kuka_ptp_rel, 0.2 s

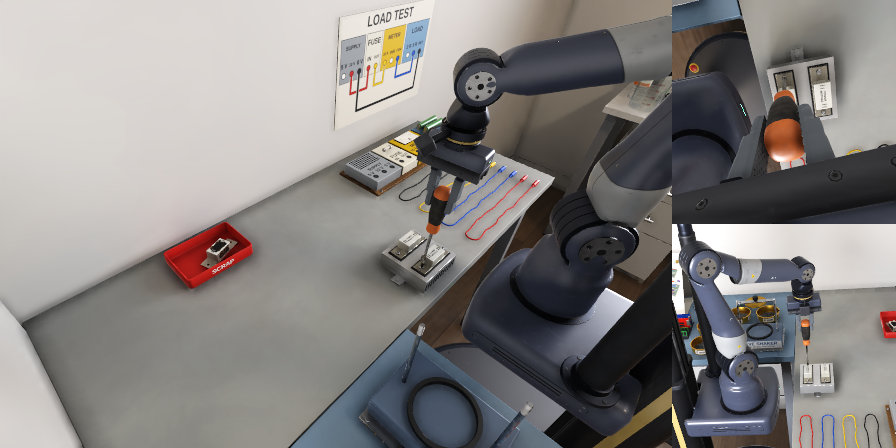R joints -32 -3 110 2 72 -64, 282 148 220, 1 4 -100, 100 10 1, 29. Torso joints 452. Base. Camera 51 693 637, 50 -57 -65, -72 -69 5

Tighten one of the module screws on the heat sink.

PTP_REL {A1 -0.54, A2 -0.23, A3 0.20, A4 -0.69, A5 -0.41, A6 25.63}
GRIP(0.4)
